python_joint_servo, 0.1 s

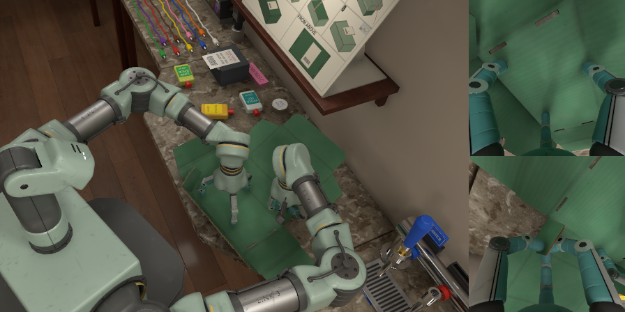R joints 85 28 -87 93 -137 106 123, 562 -129 60, 16 -1 -99, 4 100 -1, 0, tips 0 -13 131, 3 2 133, -7 2 133. L joints 88 15 -99 94 -123 96 48, 485 18 15, 1 -1 -100, 100 -4 1, 129, tips 0 69 146, 65 -37 145, -62 -39 145. Torso joints 314. Base. Camera -51 -444 1075, 48 41 -77, 71 -70 7
right.servo_j([1.485, 0.494, -1.514, 1.628, -2.392, 1.855, 2.150])
right.gripper.move(0.000)
right.move_thumb(0.000, -0.013, 0.131)
right.move_index(0.003, 0.002, 0.133)
right.move_middle(-0.007, 0.002, 0.133)
left.servo_j([1.530, 0.266, -1.725, 1.641, -2.139, 1.679, 0.832])
left.gripper.move(0.129)
left.move_thumb(0.000, 0.069, 0.146)
left.move_index(0.065, -0.037, 0.145)
left.move_middle(-0.062, -0.039, 0.145)
torso.move(0.314)
base.move(0.000, 0.000, 0.000)

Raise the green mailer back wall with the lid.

right.servo_j([1.458, 0.513, -1.516, 1.729, -2.409, 1.869, 2.224])
right.gripper.move(0.014)
right.move_thumb(0.000, 0.003, 0.120)
right.move_index(-0.019, -0.011, 0.108)
right.move_middle(0.016, -0.010, 0.109)
left.servo_j([1.508, 0.260, -1.739, 1.621, -2.147, 1.671, 0.838])
left.gripper.move(0.114)
left.move_thumb(0.000, 0.068, 0.147)
left.move_index(0.059, -0.034, 0.147)
left.move_middle(-0.059, -0.034, 0.147)
